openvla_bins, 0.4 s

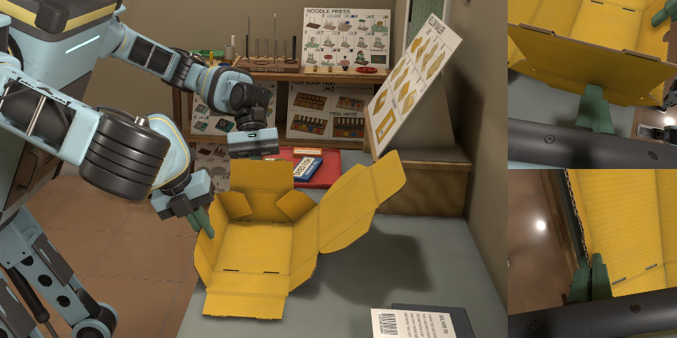R -92 124 1237, 42 78 46, 91 -35 -24, 2. L 7 34 1377, 8 93 -35, -99 11 5, 0. Base. Camera 610, 1 -93 -36

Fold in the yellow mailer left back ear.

128 129 128 128 128 128 0 94 89 157 162 134 106 1 128 128 128
